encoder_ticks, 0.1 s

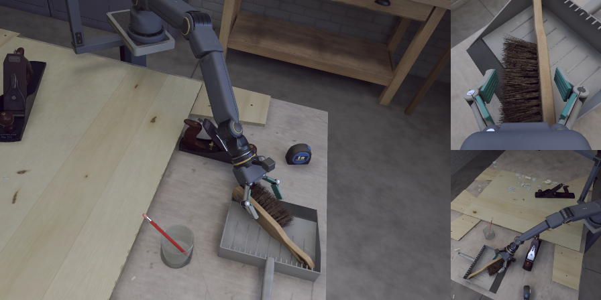R joints -1 75 -11 50 79 16 105, 863 -5 43, 77 13 -63, 14 -99 -4, 89. Camera 1191 -491 820, -51 46 -72, 54 83 14
2038,2899,1923,2617,2950,2232,3240,89

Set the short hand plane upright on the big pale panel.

2045,2853,1947,2673,2967,2220,3199,89
